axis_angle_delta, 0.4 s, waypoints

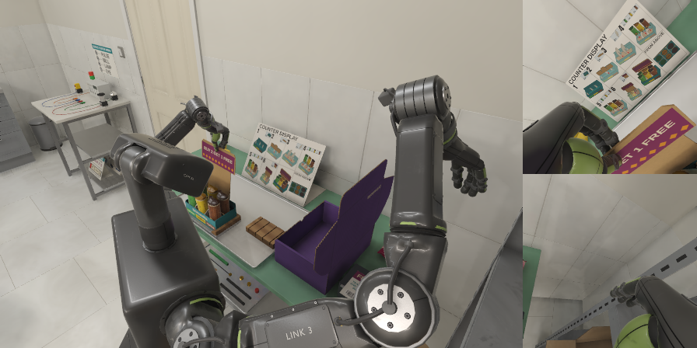R 528 -217 1375, 0 0 -100, 98 -19 0, 96, tips 15 -12 123, 21 106 124, 4 106 125, -12 107 122, -28 105 102. L 338 570 1152, -13 19 -97, -93 -35 6, 0, tips 15 -40 124, 24 -54 125, 6 -54 125, -10 -43 56, -22 -41 51. Base. Camera 12 -508 1732, 36 76 -54, 90 -45 -2

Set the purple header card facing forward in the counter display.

right position: 0.0 0.0 0.0; thumb: 0.0 0.0 0.0; ring: 0.0 0.0 0.0; little: 0.0 0.0 0.0
left position: -0.6 -0.2 -1.4; rotation: 0.26 -0.97 -0.01 2.8; gripper: 0.0; thumb: 0.1 -1.1 -0.4; index: -0.1 0.4 -0.1; middle: -0.1 0.5 -0.2; ring: 0.0 0.0 0.0; little: 0.0 0.0 0.0
base: 0.0 0.0 0.0
